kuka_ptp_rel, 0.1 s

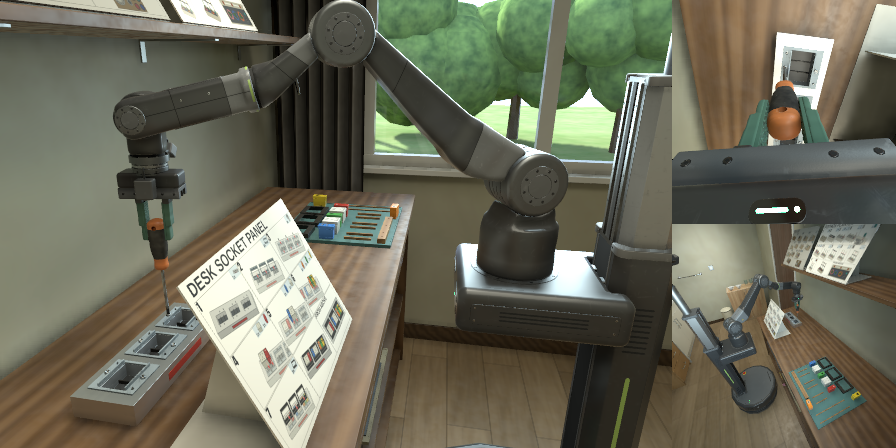R joints -20 61 42 0 77 -82, 736 171 221, 1 0 -100, -98 -20 -1, 31. Torso joints 520. Base. Camera 216 979 541, 20 -93 -32, -98 -21 0

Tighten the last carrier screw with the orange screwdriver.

PTP_REL {A1 0.09, A2 0.07, A3 -0.17, A4 0.14, A5 0.24, A6 12.53}
GRIP(21.4)
